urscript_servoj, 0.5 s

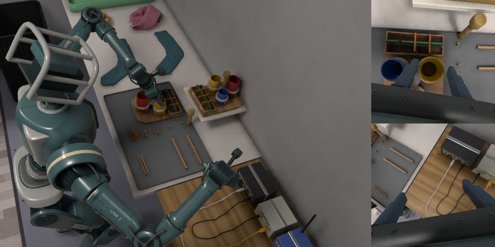R joints 63 61 -27 91 -92 101 -20, 506 -365 279, 35 36 -86, 70 -71 -1, 110. L joints 109 49 -120 121 -118 57 72, 486 174 117, 51 -10 -86, -19 -98 0, 57. Torso joints 336. Base. Camera 29 -872 1369, 32 54 -78, 92 -38 11
servoj([1.1014, 1.0570, -0.4628, 1.5943, -1.6016, 1.7650, -0.3544]) # right
rq_move(0) # right
servoj([1.9012, 0.8534, -2.0863, 2.1143, -2.0619, 1.0004, 1.2514]) # left
rq_move(123) # left
set_torso([0.336])
set_base([0.000, 0.000, 0.0000])

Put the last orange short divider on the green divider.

servoj([1.1028, 1.0566, -0.4628, 1.5937, -1.6016, 1.7663, -0.3543]) # right
servoj([1.9852, 0.9172, -2.0840, 2.2121, -1.8724, 0.9369, 0.9016]) # left
rq_move(149) # left
